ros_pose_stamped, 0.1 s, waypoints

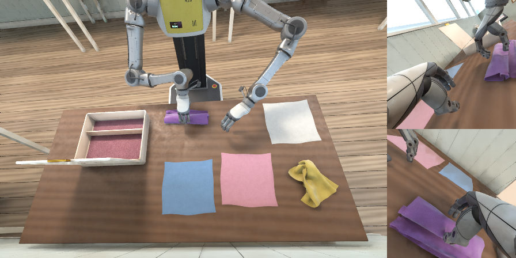R 586 -7 43, -1 0 -100, 100 -9 -1, 47, tips 13 20 134, 25 82 135, 7 82 135, -12 83 132. L 670 211 67, 27 -33 -91, -58 69 -42, 37, tips 14 -24 134, 25 -77 135, 7 -77 135, -11 -78 132. Base. Camera 1143 103 999, -44 -7 -89, 1 100 -9
right_pose: {position: {x: 0.5856, y: -0.0069, z: 0.0426}, orientation: {x: -0.738, y: -0.675, z: 0.002, w: 0.005}}
right_gripper: {position: 0.0466}
right_thumb: {thumb_x: 0.0135, thumb_y: 0.0195, thumb_z: 0.1339}
right_index: {index_x: 0.0250, index_y: 0.0823, index_z: 0.1354}
right_middle: {middle_x: 0.0068, middle_y: 0.0824, middle_z: 0.1352}
right_ring: {ring_x: -0.0116, ring_y: 0.0830, ring_z: 0.1315}
left_pose: {position: {x: 0.6700, y: 0.2108, z: 0.0671}, orientation: {x: -0.334, y: 0.917, z: -0.205, w: 0.073}}
left_gripper: {position: 0.0369}
left_thumb: {thumb_x: 0.0142, thumb_y: -0.0242, thumb_z: 0.1344}
left_index: {index_x: 0.0249, index_y: -0.0772, index_z: 0.1352}
left_middle: {middle_x: 0.0066, middle_y: -0.0775, middle_z: 0.1354}
left_ring: {ring_x: -0.0114, ring_y: -0.0779, ring_z: 0.1317}
base: {forward: 0.0000, left: 0.0000, turn_left: 0.000}

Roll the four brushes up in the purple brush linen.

right_pose: {position: {x: 0.5855, y: -0.0064, z: 0.0350}, orientation: {x: -0.740, y: -0.673, z: 0.002, w: 0.000}}
right_gripper: {position: 0.0493}
right_thumb: {thumb_x: 0.0135, thumb_y: 0.0185, thumb_z: 0.1339}
right_index: {index_x: 0.0249, index_y: 0.0841, index_z: 0.1354}
right_middle: {middle_x: 0.0058, middle_y: 0.0824, middle_z: 0.1352}
right_ring: {ring_x: -0.0106, ring_y: 0.0830, ring_z: 0.1315}
left_pose: {position: {x: 0.6706, y: 0.2118, z: 0.0675}, orientation: {x: -0.340, y: 0.915, z: -0.204, w: 0.075}}
left_thumb: {thumb_x: 0.0142, thumb_y: -0.0247, thumb_z: 0.1345}
left_middle: {middle_x: 0.0065, middle_y: -0.0757, middle_z: 0.1353}
left_ring: {ring_x: -0.0114, ring_y: -0.0774, ring_z: 0.1317}
base: {forward: 0.0001, left: 0.0003, turn_left: 0.000}
